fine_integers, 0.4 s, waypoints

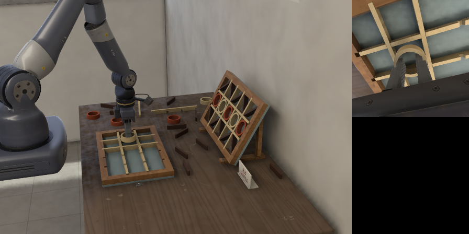R 392 187 54, 0 0 -100, 0 -100 0, 22. Base. Camera 258 -1248 755, 20 89 -41, 97 -22 -2
39162,18712,5373,-31395,37,8,2189,0,0,0

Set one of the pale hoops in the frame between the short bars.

39236,18544,5291,-31378,29,13,2619,-7,0,0
